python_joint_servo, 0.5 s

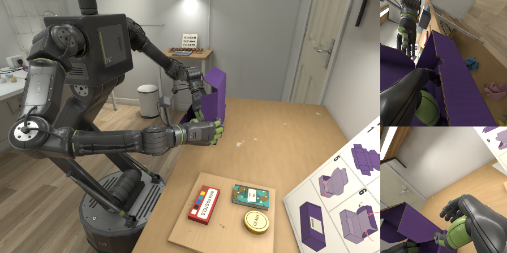R joints 22 51 -34 94 129 -26 5, 523 -170 904, 6 98 -20, 100 -6 1, 33, tips 15 23 124, 21 71 125, 4 71 125, -12 72 122, -27 74 109. L joints 38 29 -55 105 44 -56 -32, 477 18 794, 43 1 -90, -14 99 -6, 81, tips 6 0 123, 20 -97 124, 6 -94 125, -10 -40 65, -22 -39 59. Torso joints 381. Base. Camera 636 -812 1241, -24 84 -48, 97 26 -1
right.servo_j([0.392, 0.890, -0.590, 1.633, 2.244, -0.460, 0.093])
right.gripper.move(0.033)
right.move_thumb(0.015, 0.023, 0.124)
right.move_index(0.021, 0.071, 0.125)
right.move_middle(0.004, 0.071, 0.125)
right.move_ring(-0.012, 0.072, 0.122)
right.move_little(-0.027, 0.074, 0.109)
left.servo_j([0.658, 0.502, -0.964, 1.837, 0.775, -0.976, -0.556])
left.gripper.move(0.081)
left.move_thumb(0.006, 0.000, 0.123)
left.move_index(0.020, -0.097, 0.124)
left.move_middle(0.006, -0.094, 0.125)
left.move_ring(-0.010, -0.040, 0.065)
left.move_little(-0.022, -0.039, 0.059)
torso.move(0.381)
base.move(0.000, 0.000, 0.000)

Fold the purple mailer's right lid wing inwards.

right.servo_j([0.448, 0.999, -0.576, 1.574, 2.224, -0.599, 0.069])
right.gripper.move(0.045)
right.move_thumb(0.015, 0.016, 0.125)
right.move_index(0.021, 0.077, 0.125)
right.move_middle(0.004, 0.077, 0.125)
right.move_ring(-0.012, 0.078, 0.122)
right.move_little(-0.027, 0.080, 0.109)
left.servo_j([0.677, 0.502, -0.975, 1.834, 0.782, -0.985, -0.585])
left.gripper.move(0.080)
left.move_thumb(0.015, 0.001, 0.124)
left.move_index(0.023, -0.094, 0.125)
